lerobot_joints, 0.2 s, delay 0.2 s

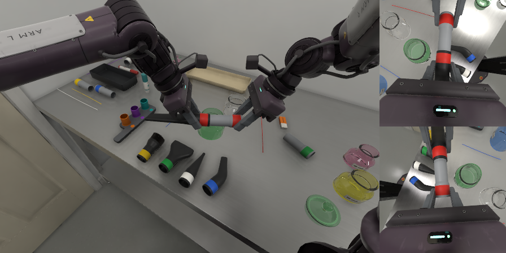R joints 154 -12 140 120 69 32 118, 435 -232 1019, 14 47 -87, 95 -30 0, 34. L joints 110 12 -96 83 -63 34 67, 469 -121 1018, -15 -46 -87, -96 29 0, 35. Torso joints 654. Base. Camera 133 -20 1364, 66 -16 -73, -24 -97 0
{"right_j1.pos": 153.8, "right_j2.pos": -11.7, "right_j3.pos": 139.9, "right_j4.pos": 119.5, "right_j5.pos": 69.3, "right_j6.pos": 31.7, "right_j7.pos": 118.4, "right_grip.pos": 31, "left_j1.pos": 109.8, "left_j2.pos": 11.5, "left_j3.pos": -95.5, "left_j4.pos": 83.3, "left_j5.pos": -62.7, "left_j6.pos": 34.2, "left_j7.pos": 66.7, "left_grip.pos": 32, "t1.pos": 653.5, "forward.pos": 0.0, "left.pos": 0.0, "turn_left.pos": 0.0}

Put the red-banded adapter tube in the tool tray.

{"right_j1.pos": 153.8, "right_j2.pos": -11.7, "right_j3.pos": 140.1, "right_j4.pos": 119.5, "right_j5.pos": 69.4, "right_j6.pos": 31.5, "right_j7.pos": 118.4, "right_grip.pos": 0, "left_j1.pos": 109.3, "left_j2.pos": 8.5, "left_j3.pos": -94.7, "left_j4.pos": 81.7, "left_j5.pos": -62.2, "left_j6.pos": 33.4, "left_j7.pos": 68.3, "left_grip.pos": 0, "t1.pos": 653.5, "forward.pos": 0.1, "left.pos": -0.1, "turn_left.pos": 0.0}
